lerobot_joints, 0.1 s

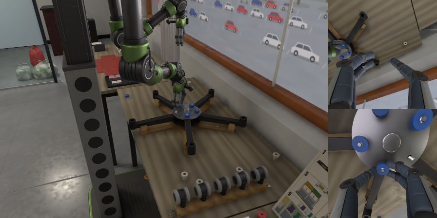R joints -48 -8 83 -9 -36 -166, 344 52 95, 0 0 -100, -78 -63 0, 18, tips 0 -19 144, 12 17 146, -12 16 145. L joints 4 -3 124 -30 -93 -139, 451 301 362, 0 0 -100, 58 81 0, 36, tips 0 27 146, 12 -26 146, -12 -26 147. Torso joints 797. Base. Camera -85 -1026 740, 26 83 -50, 95 -32 -3
{"right_j1.pos": -47.6, "right_j2.pos": -7.9, "right_j3.pos": 83.2, "right_j4.pos": -9.3, "right_j5.pos": -36.1, "right_j6.pos": -165.6, "right_grip.pos": 14, "right_thumb_x.pos": 0.0, "right_thumb_y.pos": -19.0, "right_thumb_z.pos": 144.4, "right_index_x.pos": 11.5, "right_index_y.pos": 16.7, "right_index_z.pos": 145.8, "right_middle_x.pos": -11.5, "right_middle_y.pos": 15.5, "right_middle_z.pos": 145.1, "left_j1.pos": 3.9, "left_j2.pos": -3.4, "left_j3.pos": 124.4, "left_j4.pos": -29.8, "left_j5.pos": -92.5, "left_j6.pos": -138.5, "left_grip.pos": 28, "left_thumb_x.pos": 0.0, "left_thumb_y.pos": 27.1, "left_thumb_z.pos": 145.5, "left_index_x.pos": 11.5, "left_index_y.pos": -25.5, "left_index_z.pos": 146.2, "left_middle_x.pos": -11.5, "left_middle_y.pos": -26.1, "left_middle_z.pos": 146.8, "t1.pos": 796.7, "forward.pos": 0.0, "left.pos": 0.0, "turn_left.pos": 0.0}

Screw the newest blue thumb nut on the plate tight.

{"right_j1.pos": -50.2, "right_j2.pos": -7.5, "right_j3.pos": 83.1, "right_j4.pos": -22.5, "right_j5.pos": -40.2, "right_j6.pos": -144.3, "right_grip.pos": 2, "right_thumb_x.pos": 0.0, "right_thumb_y.pos": 6.6, "right_thumb_z.pos": 131.6, "right_index_x.pos": 11.5, "right_index_y.pos": -4.0, "right_index_z.pos": 136.9, "right_middle_x.pos": -11.5, "right_middle_y.pos": -2.0, "right_middle_z.pos": 138.1, "left_j1.pos": 3.9, "left_j2.pos": -3.5, "left_j3.pos": 124.5, "left_j4.pos": -29.8, "left_j5.pos": -92.5, "left_j6.pos": -138.5, "left_grip.pos": 29, "left_thumb_x.pos": 0.0, "left_thumb_y.pos": 27.9, "left_thumb_z.pos": 145.0, "left_index_x.pos": 11.5, "left_index_y.pos": -25.9, "left_index_z.pos": 146.3, "left_middle_x.pos": -11.5, "left_middle_y.pos": -26.0, "left_middle_z.pos": 146.8, "t1.pos": 796.8, "forward.pos": 0.1, "left.pos": 0.0, "turn_left.pos": 0.0}
